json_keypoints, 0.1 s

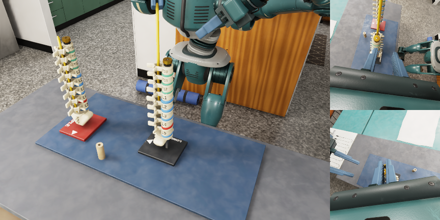R 512 83 507, 63 36 -69, 50 -87 1, 7. L 481 200 450, 0 -71 -70, -100 0 0, 35. Base. Camera 1103 405 701, -70 -36 -61, -45 89 0
{"right": {"points": [436.6, 39.8, 589.7, 505.7, 94.2, 507.0, 519.0, 70.9, 507.1]}, "left": {"points": [481.7, 285.3, 534.1, 454.0, 199.6, 450.3, 508.8, 199.4, 450.2]}, "base": [0.0, 0.0, 0.000]}

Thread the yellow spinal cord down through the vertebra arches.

{"right": {"points": [437.0, 39.8, 546.1, 507.4, 91.2, 463.0, 517.4, 73.9, 463.1]}, "left": {"points": [481.6, 285.1, 533.9, 453.8, 199.5, 450.0, 508.6, 199.3, 449.9]}, "base": [0.0, -0.1, 0.000]}
